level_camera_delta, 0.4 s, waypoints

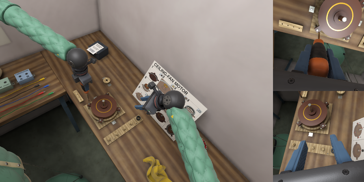R 92 699 407, -55 76 36, 53 -1 85, 46. L -202 736 514, 0 100 0, 65 0 -76, 29. Base. Camera 1801, 9 82 56, 99 -10 0

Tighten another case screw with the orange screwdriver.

R500500500500500500500 L494528501500484500490 B500500500
